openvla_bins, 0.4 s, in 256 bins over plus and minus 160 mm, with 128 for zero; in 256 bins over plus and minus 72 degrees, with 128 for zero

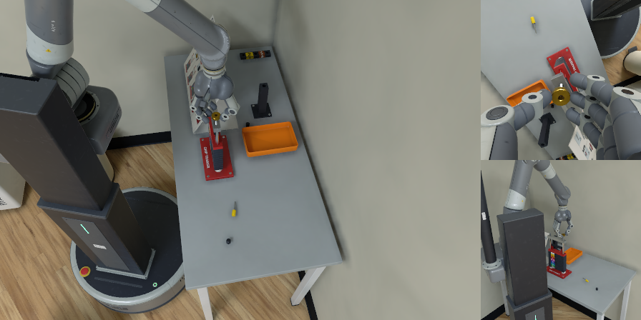R -77 -147 1161, -3 55 84, -94 -30 16, 26, tips 0 -25 175, 30 21 177, 0 24 178, -30 20 177. Base. Camera 1981, 3 -55 -84

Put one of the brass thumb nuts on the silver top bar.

127 137 142 128 128 128 19 128 128 128 128 128 128 128 128 128 128 128 128 128 128 128
